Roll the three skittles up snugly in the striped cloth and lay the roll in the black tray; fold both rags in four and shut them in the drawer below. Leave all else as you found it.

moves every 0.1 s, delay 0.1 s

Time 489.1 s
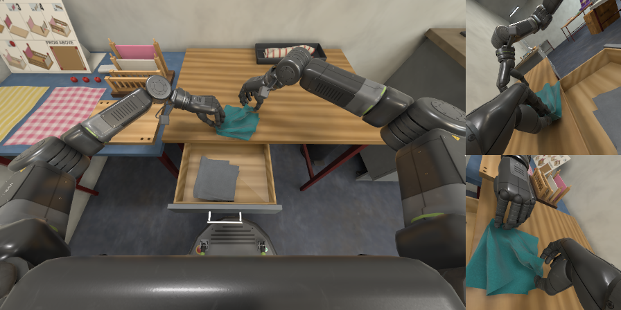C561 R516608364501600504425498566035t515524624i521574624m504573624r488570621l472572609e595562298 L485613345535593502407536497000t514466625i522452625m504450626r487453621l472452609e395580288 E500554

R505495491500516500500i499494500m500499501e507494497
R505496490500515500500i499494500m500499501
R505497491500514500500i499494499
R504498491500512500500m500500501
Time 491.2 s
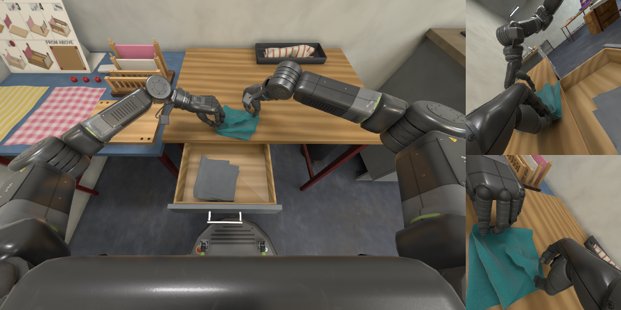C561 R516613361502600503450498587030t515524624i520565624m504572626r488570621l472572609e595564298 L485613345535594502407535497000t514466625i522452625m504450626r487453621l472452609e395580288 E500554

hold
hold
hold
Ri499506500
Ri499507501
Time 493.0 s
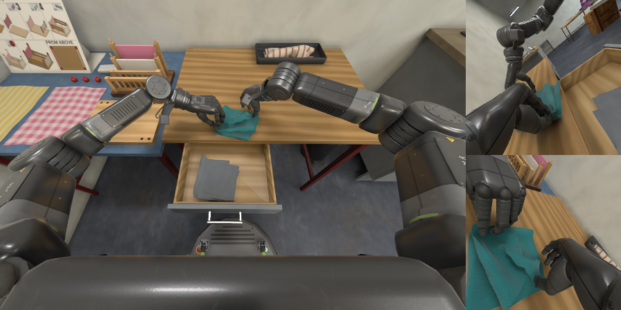C561 R516614362502600503450498587041t515524624i521591625m504570625r488570621l472572609e595564298 L485613345535593502407535497000t514466625i522452625m504450626r487453621l472452609e395580288 E500554

R501492498499506502500i500488500
R501489498499509503500i500488500
R501486497499512504500i499500500
R501487496499513505500t500506500i500500499m500499500
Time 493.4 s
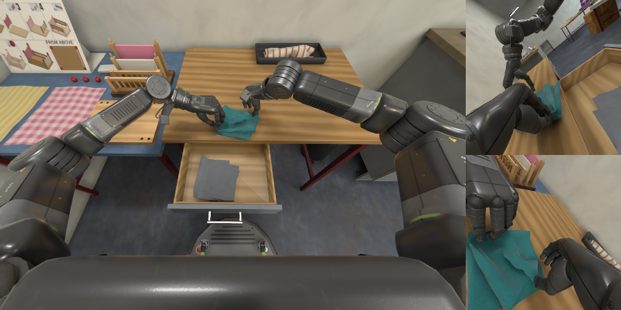C561 R516611361498600502458497591033t515524624i521575625m504570625r488571621l472573609e596564298 L485613345535593502407535497000t514466625i522452625m504450626r487453621l472452609e395580288 E500554

R501490495499513505500t500500501i500496500m500501500e501497500
R500494496499514504500t500499500i500495500m500501500
R500496496500514504500t500497500
R499498495500514503500t500500499i500501500m500499500
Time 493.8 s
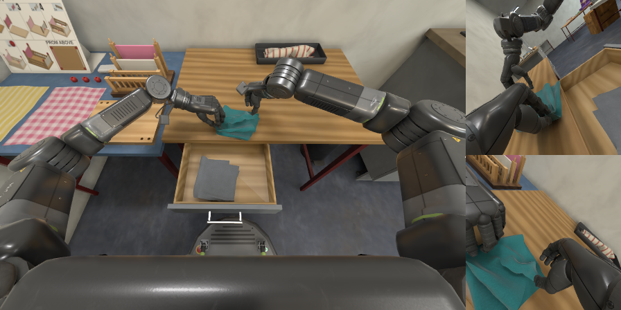C561 R516607360493600502475496597032t515525624i521573625m504570625r488571621l472573609e596563298 L485613345535594502407535497000t514466625i522452625m504450626r487453621l472452609e395580288 E500554

R499499494501514503500t500499500i500497500m500499500
R499499494501514503500
R499500495501514503500
R499500495500514503500m500501500
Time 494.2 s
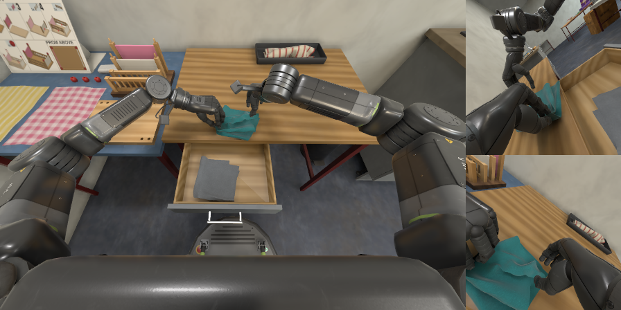C561 R515607358489599505494495600031t515524624i521570625m504569625r488571621l472573609e595565298 L485613345535593502407535497000t514466625i522452625m504450626r487453621l472452609e395580288 E500554

R498501495500514503500
R498500495500514503500
R498502496501513502500
R498506497501512502500e492504503
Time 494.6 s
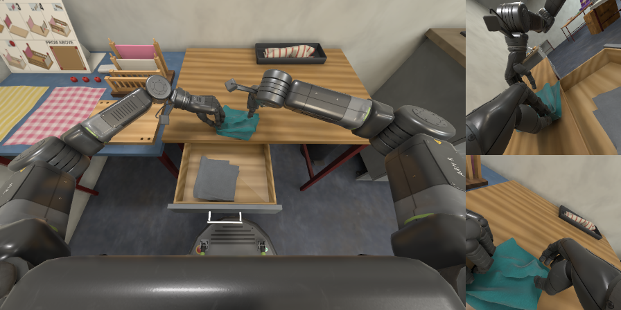C561 R514608357486599507513495599031t515524624i521570625m504570625r488571621l472573609e592568299 L485613345535593502407535497000t514466625i522452625m504450626r487453621l472452609e395580288 E500554

R498509497501510502500
R499508498501507501500
R500506498501504500500
hold
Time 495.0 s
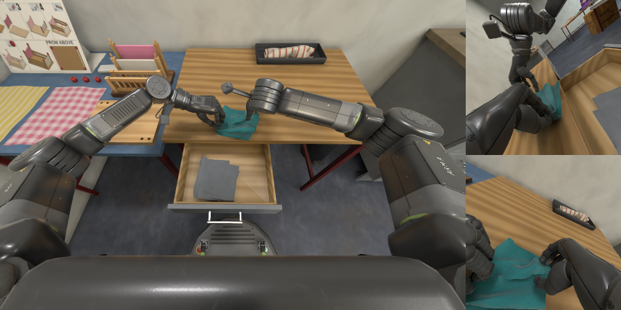C561 R514611356485598510525494597031t515524624i521570625m504570625r488571621l472573609e590570299 L485613345535593502407535497000t514466625i522452625m504450626r487453621l472452609e395580288 E500554

hold
hold
R500501499
R501503499
R501506499
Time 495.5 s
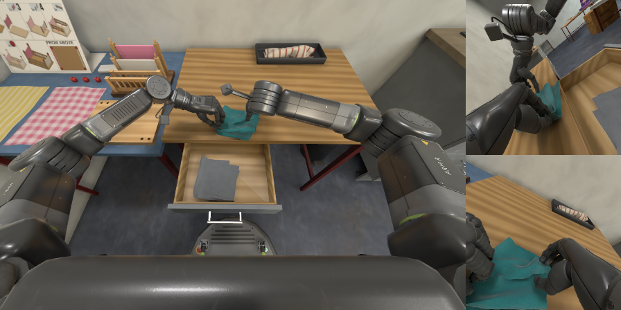C561 R514612356485598511526493596031t515524624i521570625m504570625r488571621l472573609e589570300 L485613345535593502407535497000t514466625i522452625m504450626r487453621l472452609e395580288 E500554

R501508499
R501510498
R501509498
R501507498
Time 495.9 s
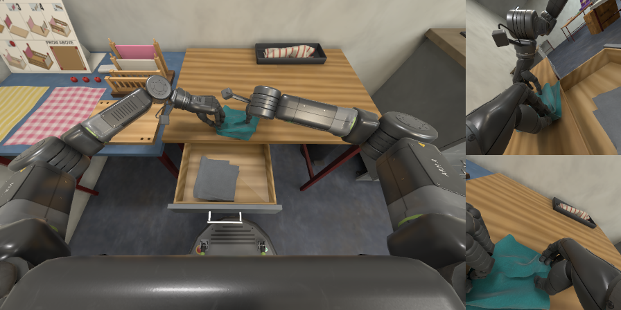C561 R514616356485598511526493596031t515524624i521570625m504570625r488571621l472573609e590572299 L485613345535593502407535497000t514466625i522452625m504450626r487453621l472452609e395580288 E500554

R501504499
hold
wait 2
R500501497499500500500t500493500i501507500m500506500r500506500l500506500
R500501496t500486500i501514500m499514500r500512500l501508500
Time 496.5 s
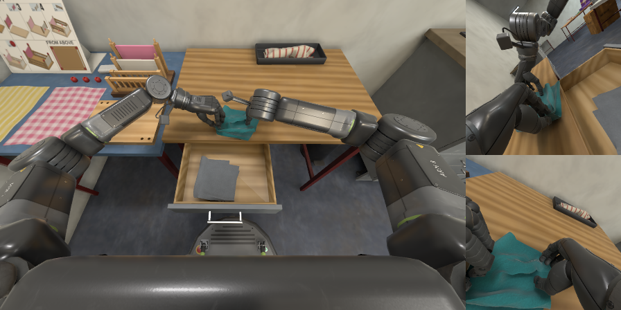C561 R514617356485598511526493596031t515524624i521570625m504570625r488571621l472573609e590573299 L485613345535593502407535497000t514466625i522452625m504450626r487453621l472452609e395580288 E500554

R499501495t500480500i500517500m499519500r500513500l501512500
R499501495t500481499i500510500m499518499r500510500
R499501494t500484499i500503500m500507500r500505500
R499501494i500499500m501498500l499503500
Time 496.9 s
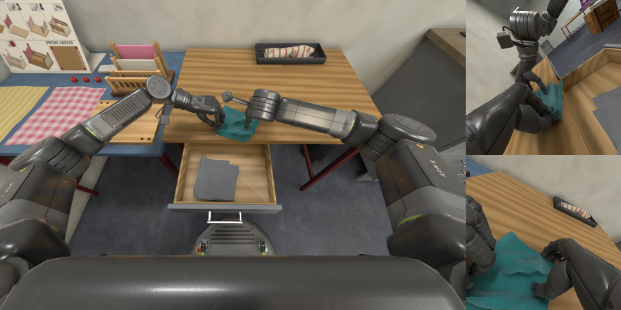C561 R514617355485598510526494596064t515508624i521586625m503589625r488584621l473585609e590573298 L485613345535593502407535497000t514466625i522452625m504450626r487453621l472452609e395580288 E500554

R499500494499500500500m501495501
R499500495t500498500m500496500
R499500495t499501500m500498500
R499500495t499503500
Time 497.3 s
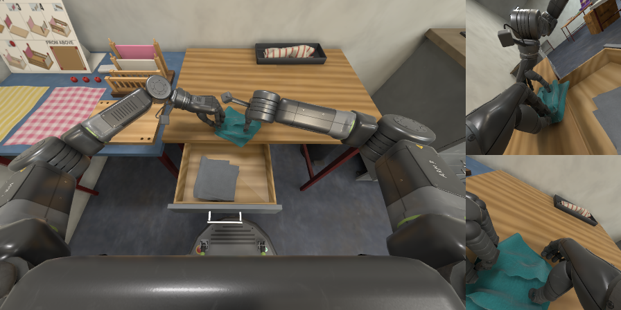C561 R513617353485598509526495596071t516500624i521585625m504586625r488586621l472588609e590574298 L485613345535593502407535497000t514466625i522452625m504450626r487453621l472452609e395580288 E500554

Rt499504500
Rt499503500
Rt500503500
Rt500503501
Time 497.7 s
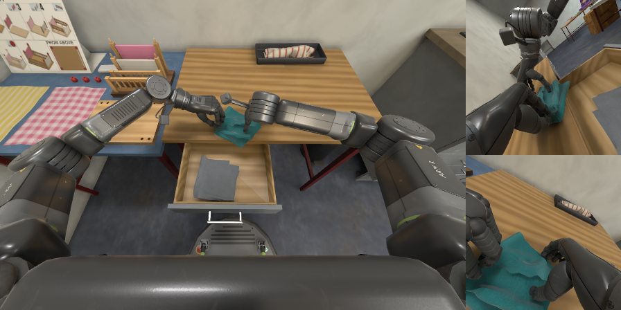C561 R513617352485598509526495597066t515505624i521585625m504586625r488586621l472588609e590574298 L485613345535593502407535497000t514466625i522452625m504450626r487453621l472452609e395580288 E500554

Rt499504501
R501500501t499504501
R501500503500499500500t499505500
R500500506500497500500
R500500508501496500500t500505500
R500500510501495500500
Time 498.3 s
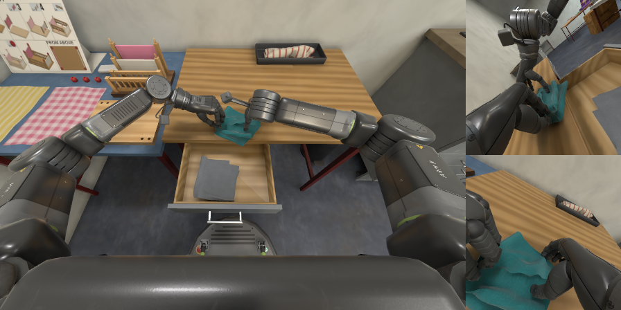C561 R513617354484598508523496597063t515508624i521585625m504586625r488586621l472588609e590574299 L485613345535593502407535497000t514466625i522452625m504450626r487453621l472452609e395580288 E500554

R500500512501495500500
R499500513501494500500e500495502
R498500513501494500500t500503500
R498500513501494500500
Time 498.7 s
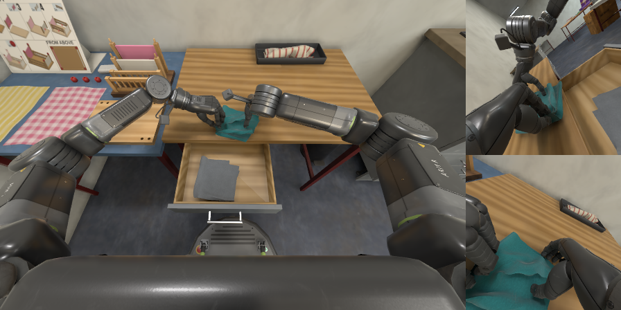C561 R512617358484598507516496599062t515508624i521585625m504586625r488586621l472588609e590572299 L485613345535593502407535497000t514466625i522452625m504450626r487453621l472452609e395580288 E500554

R497500513501494500500
R496500513501494500500
R495500512501494500500
R495500511501494500500
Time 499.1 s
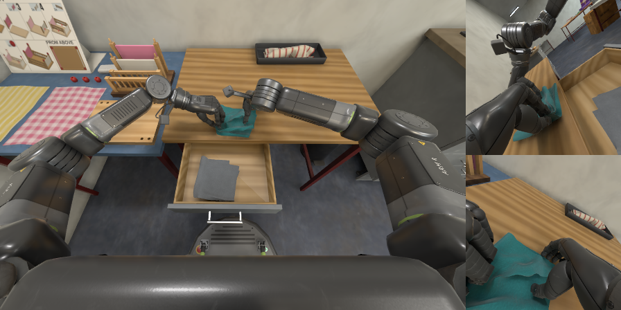C561 R511617363483598506508496600062t515509624i521585625m504586625r488586621l472588609e589571300 L485613345535593502407535497000t514466625i522452625m504450626r487453621l472452609e395580288 E500554

R495500510501494500500
R496500508501496500500
R498500506501497500500
R498500503
